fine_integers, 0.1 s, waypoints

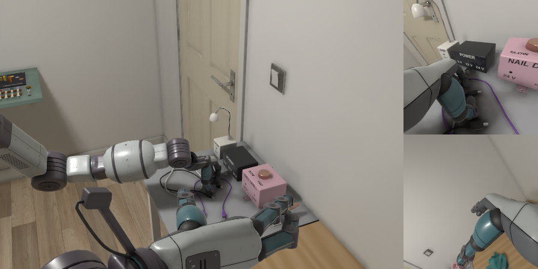R 626 -309 611, 30 92 -26, 95 -31 2, 119, tips 21 -14 152, 30 130 154, 6 130 155. L 710 510 -3, 31 -17 -94, -43 -90 2, 15, tips 25 -33 132, 26 -83 133, 8 -55 93. Base. Camera 541 -753 994, 8 85 -51, 99 -10 -1
62556,-30937,61090,-16527,-12243,-12851,11900,2133,-1356,15192,2994,12956,15361,576,13024,15452,71001,50963,-307,29256,-6608,5277,1540,2500,-3281,13165,2589,-8264,13320,835,-5459,9260,0,0,0

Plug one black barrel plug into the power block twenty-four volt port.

62883,-30696,61226,-16550,-12236,-12848,11900,2125,-1353,15192,2996,12954,15362,572,13023,15453,71001,50963,-507,29255,-6585,5205,1925,2298,-3097,13507,2487,-8695,13757,910,-5464,9282,28,47,-6
